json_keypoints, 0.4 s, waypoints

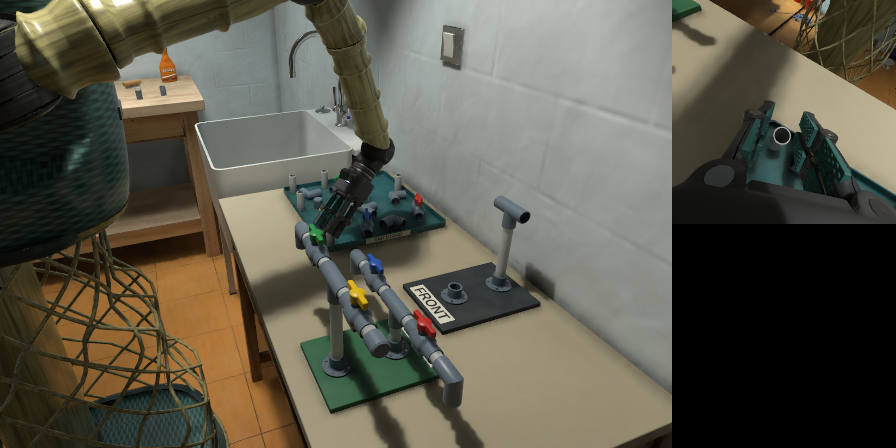R 620 -24 66, -67 -21 -71, -31 95 0, 36. Base. Camera 278 -1031 653, 30 82 -48, 94 -35 -2
{"arm": {"points": [701.0, 1.6, 151.1, 628.6, -50.5, 66.1, 611.6, 2.5, 66.4]}, "base": [0.0, 0.0, 0.000]}

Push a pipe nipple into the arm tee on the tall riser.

{"arm": {"points": [701.5, 0.6, 147.4, 623.6, -34.4, 62.5, 617.5, -15.4, 62.5]}}
